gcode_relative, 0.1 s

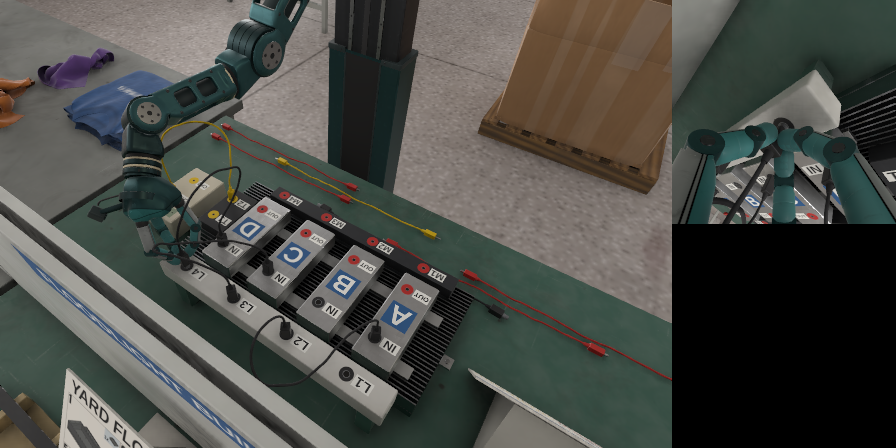R 668 55 154, 8 38 -92, -94 -28 -20, 5, tips 0 -15 151, 2 1 150, -13 7 150. Base. Camera 917 548 769, -57 -36 -74, -55 83 3

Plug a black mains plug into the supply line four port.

G91 G1 X0.0 Y0.3 Z-0.4 A-0.6 B0.4 C0.0 S3.9
